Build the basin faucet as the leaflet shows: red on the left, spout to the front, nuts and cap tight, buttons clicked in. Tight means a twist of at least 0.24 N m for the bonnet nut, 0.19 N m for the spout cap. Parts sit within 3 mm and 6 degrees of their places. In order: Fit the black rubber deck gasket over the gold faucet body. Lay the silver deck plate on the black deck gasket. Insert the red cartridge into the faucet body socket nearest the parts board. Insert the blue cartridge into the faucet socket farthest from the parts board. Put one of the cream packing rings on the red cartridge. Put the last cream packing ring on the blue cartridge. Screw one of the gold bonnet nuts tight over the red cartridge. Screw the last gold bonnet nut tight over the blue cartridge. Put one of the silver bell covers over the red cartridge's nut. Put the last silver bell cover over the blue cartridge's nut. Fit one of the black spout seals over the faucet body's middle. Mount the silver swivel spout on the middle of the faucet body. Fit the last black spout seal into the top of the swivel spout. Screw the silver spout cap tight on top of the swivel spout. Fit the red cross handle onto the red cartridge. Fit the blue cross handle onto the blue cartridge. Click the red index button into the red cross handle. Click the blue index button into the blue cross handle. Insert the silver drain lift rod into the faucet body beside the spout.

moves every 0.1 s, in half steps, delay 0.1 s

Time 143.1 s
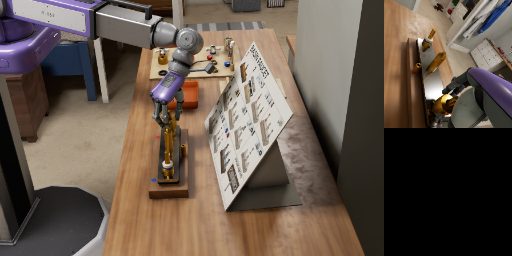C532 R477682556500600501440501420039t514520622i525574623m506574623r492528566l483530557e469629588

R496498501498380499500t500499500i499502500m500502500l499500505
R496498501499380498500m500499500r500501503l499502508
R498498501499382498500r500501503
R498498501499384498500r500501503l500501506
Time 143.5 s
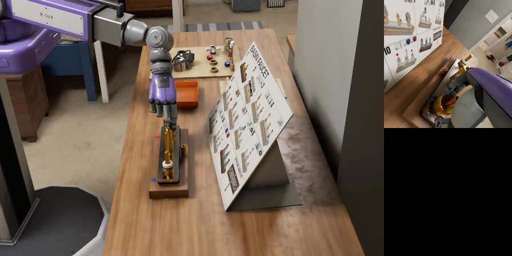C532 R477683556498600501519501402045t514518622i524577623m506578623r492530573l482531566e448628593

R496498501501386496500r500501503
R496496499501390496500r500501503l500501502
R497496497501394496500l501501502
R497498497501392498500
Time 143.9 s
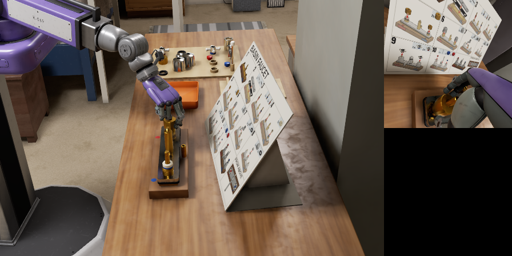C532 R476682557499600500582501443045t514518622i524577623m506578623r492531577l481532570e432628584

R498500499501386498500
R498498501501382498500
R499496498503380497500
R499498498504380499500
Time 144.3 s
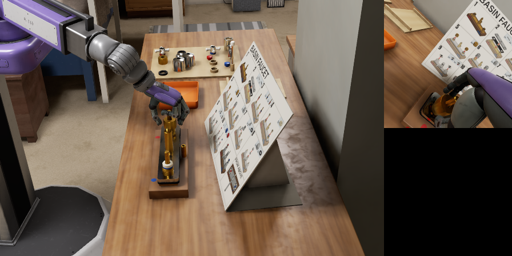C532 R476682557499600499598501518045t514518622i524577623m506578623r492532578l482532571e430628567

R499498498504382499500
R499498498502382501500
R499498498502380501500
R499498498502390501500
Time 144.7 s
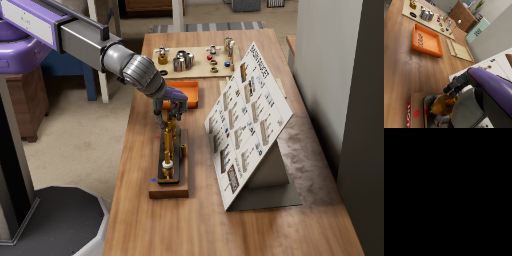C532 R476682556500600499553501585045t514518622i524577623m506578623r492532578l482532571e443629549

R499498498502410501500
R498498501502440501500
R498498501501472502500
hold
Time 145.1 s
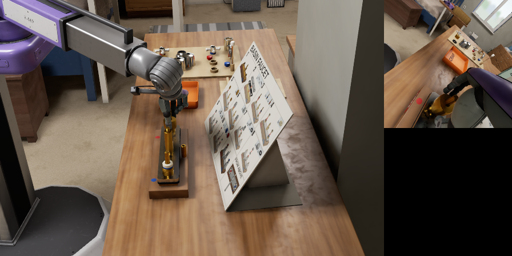C532 R476682556501600500502500600045t514518622i524577623m506578623r492532578l482532571e459629544

R498496501501500502500
hold
Rt501501500i500498500m500498500
Rt501504500i500495500m500496500
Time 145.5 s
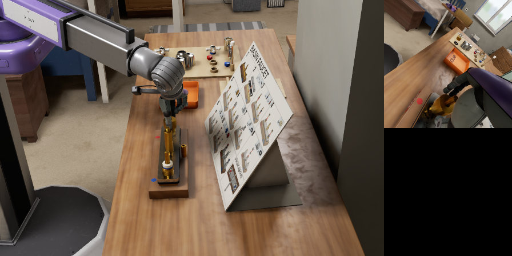C532 R476682556500600500501500600045t514518622i524577623m506578623r492532578l482532571e460629544

R498500501500502500500i500495500m500496500
Rt500504500i500495500m500496500
R500498500500498500500t500503500i500495500m500496500
R500498500t500503500i500495500m500496500
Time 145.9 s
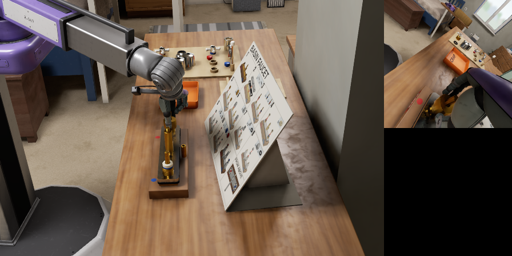C532 R476682556500600500502500600035t515522622i524571623m506573623r492532578l482532571e460629544

Rt500504500i500498500m500496500
Rt499500500i500498500m501500500
R498498501500508500500t501512496i499492498m500495498r500499497l500500498
R498498501500530500500t502524492i498486497m500489496r500499496l501499496
R498500501500558500500t503531488i498482495m499484494r500499496l502499496
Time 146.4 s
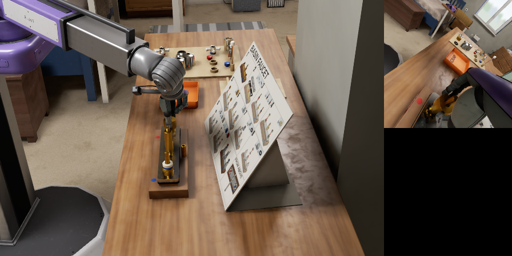C532 R476682556500600500502500600031t515524622i524569623m506571623r492531578l482532570e460629544

R498498501500588500500t504529489r500499496l502500496
R499498502499608498500t504530489i497482496r500499496l502500496
R499498502499618498500r500499496l501499496
R499498502499620498500t505530488r500499496l501499496
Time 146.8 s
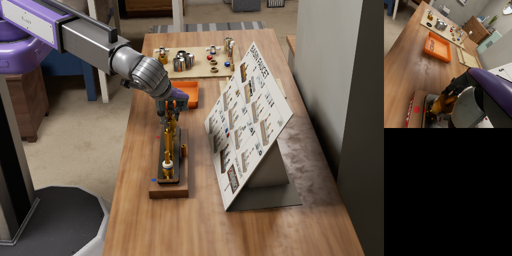C532 R476682556499600500554500584028t514525622i525567623m506569622r492530573l483531564e446629547

R501500502498620501500r500499496l500499496
R501500502498618501500r500499496
R498500501498618499500r500499496l500500498
R499500502498618499500r500500496l501501498
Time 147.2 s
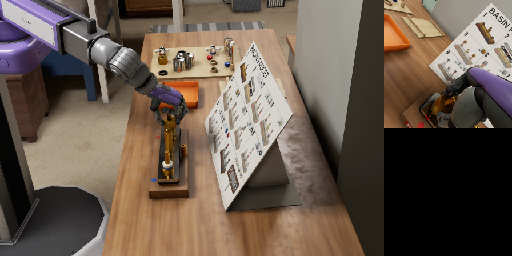C532 R476682556498600501598501517028t514525622i524568623m505569622r492529568l483530559e431628563

R501500502498612499500
R501500502498606499500
R501500502496606501500t506530488i497482495r499500497
R501500502497608503500
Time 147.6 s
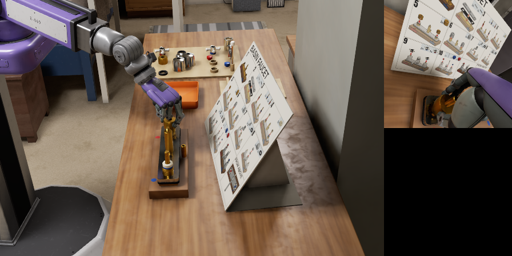C532 R476682556500600501582501442028t514525622i524568623m505569622r492529566l484531557e430628582

R500500500499614502500
R500500500498618501500
R500500500499620502500
R500500500499618502500
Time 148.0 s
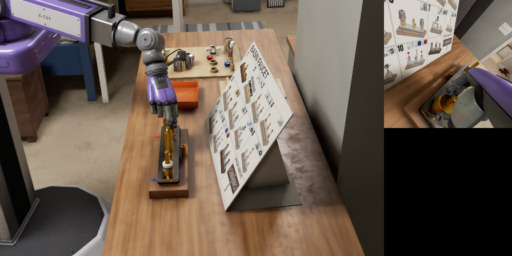C532 R476683556501600501517501402028t515525622i524568623m505569622r492529565l483531557e445628592

R502500499499620504500
R500498500499620504500
R500498500501606504500
R500498500501586502500
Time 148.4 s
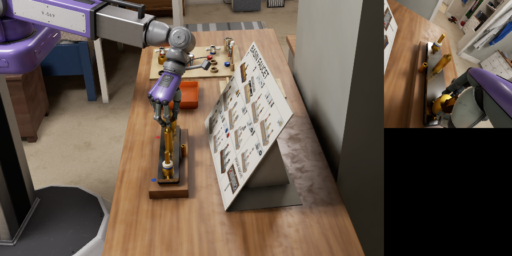C532 R476683556501600500439500420028t515525622i524568623m505569622r492529565l483531557e466629589

R500498500501556502500
hold
R500498500502506501500
hold
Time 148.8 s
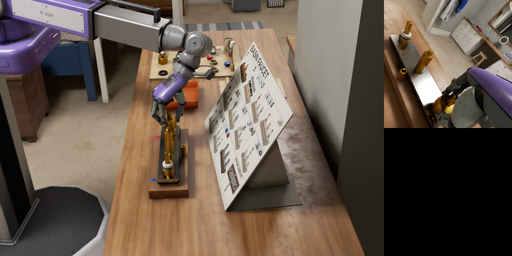C532 R476683556500600499412500453028t515525622i524568623m505569622r492529565l483531557e476629582

Rt505529488m500486495l500500501
Rt503518495i499489498m500492498l501500500
R500498500500502500500t501504499i500497499m500498499r500500499l501500500
Rt500499500i500501500m500500499r500500501l501500500
Rm500500499r500500501
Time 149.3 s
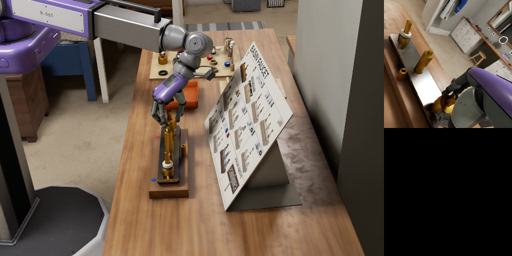C532 R476682556500600500412500453030t515525622i524569623m505570623r492529564l483531556e476629582

R500500500500490500500t500499500i499500500m500501500
R500500500500466500500i499500500r500500499
R498498501500440500500t500496500i500503500m500503500r500500499
R498498501500414500500t500494500i500508499m501507500r500500503l500499504
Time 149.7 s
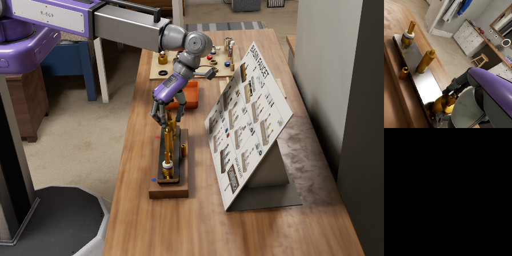C532 R477683556500600500416500446033t515523622i523571623m505572622r492529565l484531556e475629583

R498498501500396500500m501508500r500501506l499500509
R496498501500388500500i500504499m501504500l499500507
R497498503499388498500m501500500l499502509
R496498501499388498500i500499500m500498500r499501503
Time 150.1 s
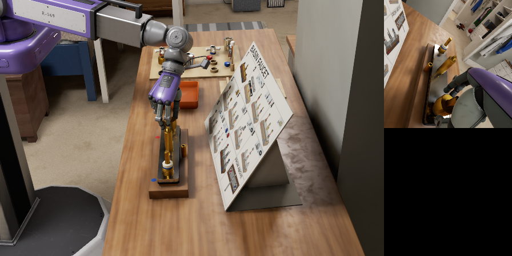C532 R477683556499600501468501405046t515518622i523578622m506580622r492529571l482530563e459629592

R498498501499388498500r499501503l500502505
R498498501499386496500r499501503
R496498501501388496500r500501503
R496496499501390496500
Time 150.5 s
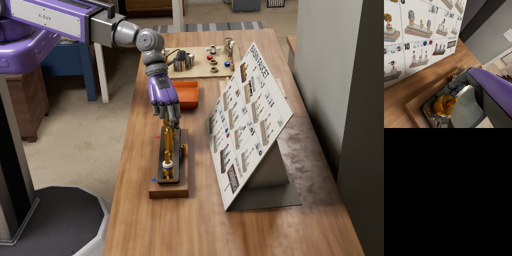C532 R477683556498600501544501410046t515517622i523578622m506578622r491531575l481532569e440628590

R498496499501396498500l501500501
R497498497499396498500r500500501
R497498497501394498500
R498498499503390497500l500500501
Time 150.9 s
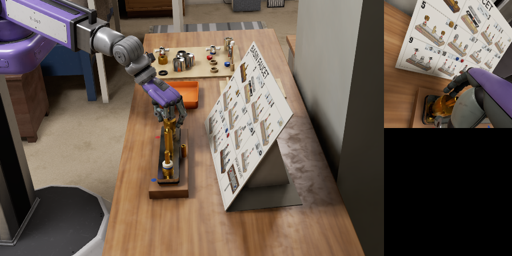C532 R476683557498600499593502464045t515517622i523577622m506578622r492531578l482532570e430628578

R499498498503388497500
R499498498503388497500
R499498498502386499500
R499498498502386499500l501500500
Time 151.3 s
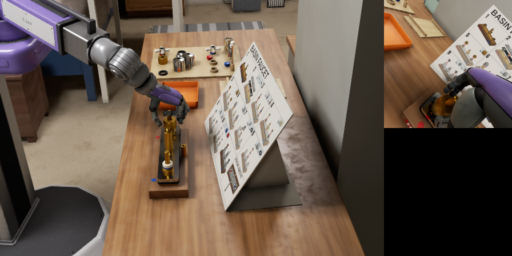C532 R476683556500600499592501539045t515517622i523577622m506578622r492531578l481532571e433629559

R499498498502386501500
R498498499502386501500
R498498499502388501500
R499498498503402503500
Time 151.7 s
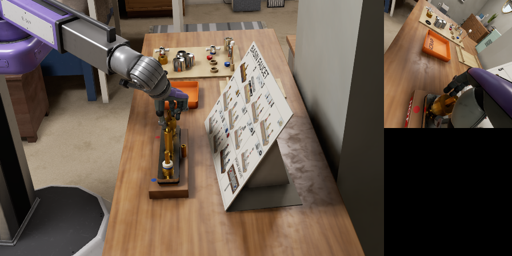C532 R476683556501600499538501593045t515517622i523577622m506578622r492531578l482532570e450629546

R500498500501420504500
R500496500501452502500
hold
hold
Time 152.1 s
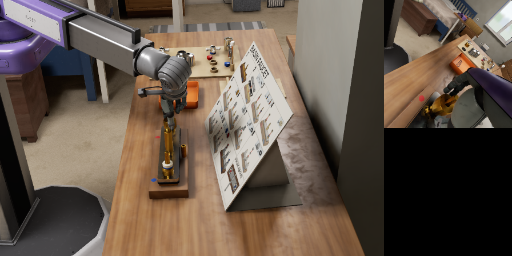C532 R476683556501600500483500599045t515517622i523577622m506578622r492531578l482532570e464629545

hold
Rt500502500i500497500m501498500
R498500501500502500500t500504500i500496500m501496500
Rt500504500i500496500
R498498501500500500500t500504500i500497500m500496500
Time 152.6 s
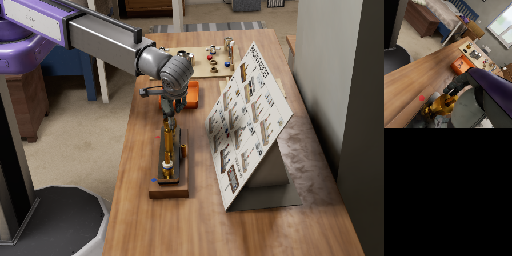C532 R476683556500600500482500598042t515519622i523575622m507576622r492531578l482532570e465629545

Rt500504500m500496500
Ri500498500m500496500
Rt500499500i500498500m500496500
R498498501500504500500m500501500
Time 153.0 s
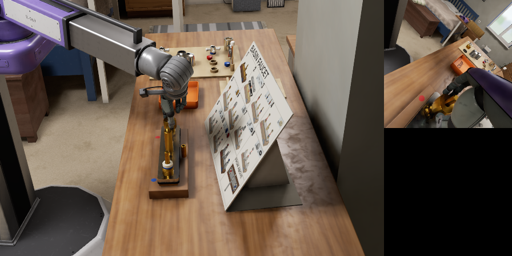C532 R476683556500600500482500598034t515522622i523572622m507571623r492531578l482532570e465629545

R498500501500526500500
R498500501500556500500i500498501
R498498501500586500500i500501500
R498498501500606500500t501513497i500497499m499494498r500500498l501500499
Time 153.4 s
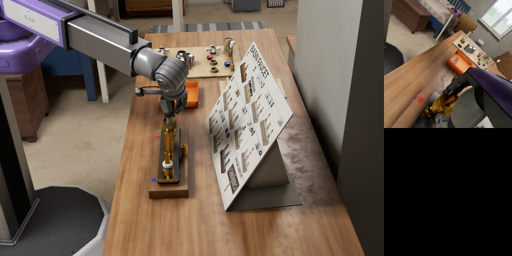C532 R476683556500600500500500600035t515521622i524571623m507572623r492531578l482532570e460630544

R498498501499616498500t503527492i499490498m499487496r500499496l501499497
R499498502499618498500t504534486i498484496m499482494l502499496
R499498502499618498500r500499496l502499496
R499498502499620498500t504533486i498483496m499482494r500499496l502500496
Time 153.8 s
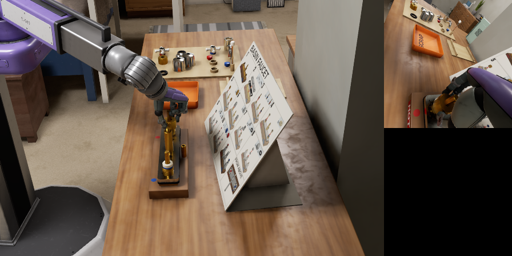C532 R476683556499600500569501572030t515525621i524569623m506570622r492531575l482531567e441629550

R501498502498620499500r500499496l501499496
R501498502498618499500m500482493r500499496l501499496
R501500502498614499500r500499496l501499496
R501500502498610499500t505534485r500499496
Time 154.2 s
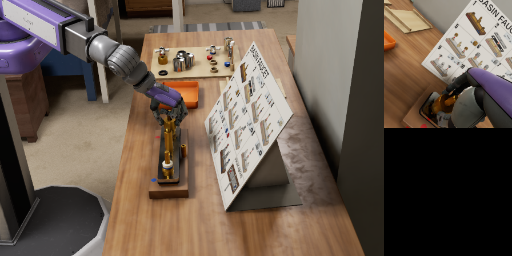C532 R476683556499600501600501498029t514525622i524569623m506569623r492529571l484530562e430629568

R501498502498596499500r500499496
R501498502498582499500r500499496l500501499
R501498502498562501500
R500498500498546501500
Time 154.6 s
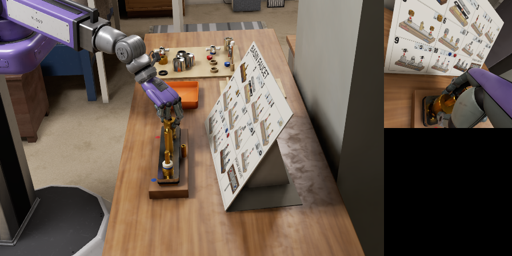C532 R476683556500600501576501435029t514525622i524568623m507570623r492528568l484530559e431628584

R500498500498536501500r500500497l500501499
R500498500498534501500
R500498500498534501500
R500498500498532501500
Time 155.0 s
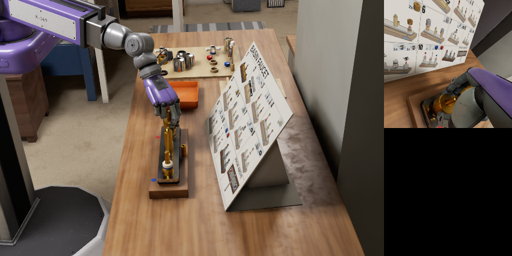C532 R476683556500600500554500416029t514525622i524568623m507570623r492528565l483531557e436629589

R500498500501532502500
R500498500501532502500
R500498500500534500500t507532486i497485496r500501498
R500498500498534501500
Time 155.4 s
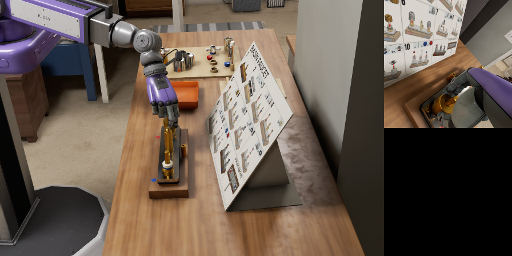C532 R476683556500600500534500406029t513525622i524568623m507570623r492528565l483531557e441629591

R500498500500534500500t508534485
R500498500500532500500i498484496
R500498500500532500500
R500498500501534502500
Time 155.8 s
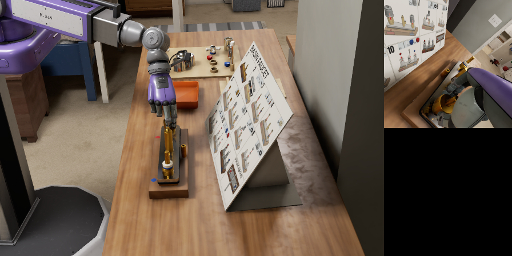C532 R476683556500600500512500401029t514525622i523569623m507570623r493529564l483531556e446629593

R500498500501534502500
R500498500500532500500
R500498500500522500500
hold
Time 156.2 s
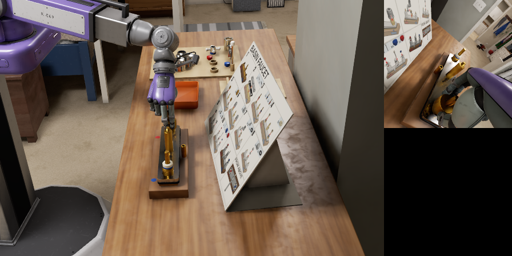C532 R476683556500600500489500401029t513526622i524568623m507570623r493529564l483531556e453629593

R500498500501504502500t509534485m498480492r499500499
hold
hold
R498498501499514498500
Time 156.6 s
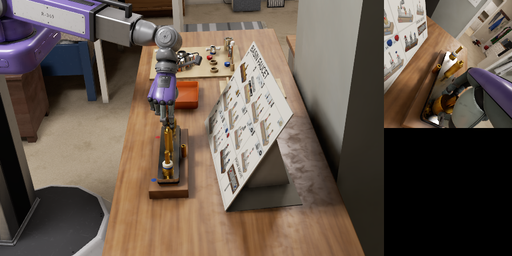C532 R476683556499600500484500401028t512526621i524568623m505570623r492529564l483531556e454629593

R498498499500526500500t510533485
R499498498500532500500
R499498498500532500500
R500498500500522500500
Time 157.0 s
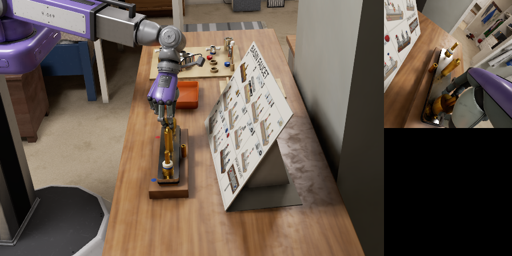C532 R476683556500600500471500404028t512526621i524568623m504569623r492528564l483531556e458629593

hold
Rt511533485
hold
hold
R498498499500514500500
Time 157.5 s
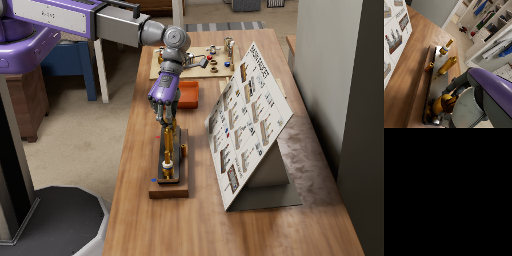C532 R476683556500600500463500407028t512526621i524568623m504569623r492528564l483531556e460629592

R498498499500528500500
R498498499500536500500t512533485i496483495m501482492
R498498499500534500500
R498498501500522500500
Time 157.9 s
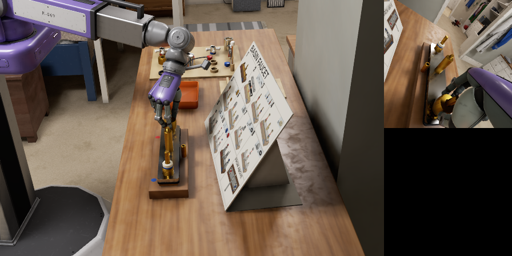C532 R476683556500600500450500413028t513526621i524568623m505569623r492528564l483531556e464629591

R498498501
hold
hold
R498498501500504500500t507518494i498492498m500490496
Rt500501500i500501500m500501500r500500501
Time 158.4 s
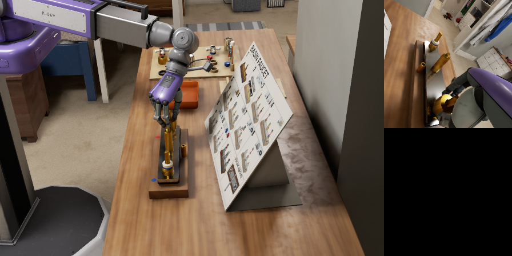C532 R476683556500600500443500418028t512526621i524568623m506570623r492528564l483531556e466629590

Rt500499500r500500499
R498496501r500500499
R498480501500500500500t501500500i499500500m500500499r500500499
R498462501t501499500i500501500m500501500
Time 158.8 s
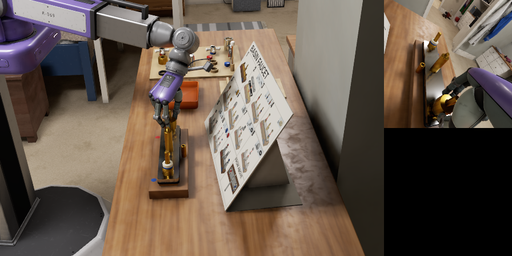C532 R476682556500600500442500419033t512524622i524570623m506572623r492528564l483531557e466629590

R498446501t501495500i500504500m500505500r500500501l500500501
R499442498t502492500i500508500m500507500r499501505l500500502
R499452498t502494500i500506500m500505500r499501505l500500509
R498464499t502498500m500501500l500501510
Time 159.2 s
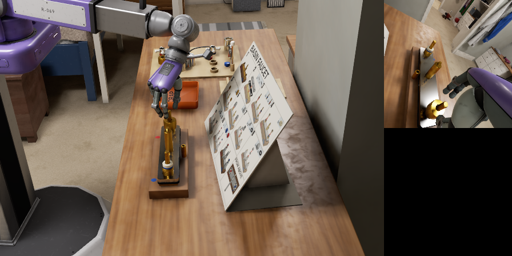C532 R476672556500600500442500419044t514518622i524576623m506577623r492529567l483531558e466622590

R498482501r500502507l500500505
Rr500502507l500500502
Rr500501504l500501502
Rr500501503l500501506
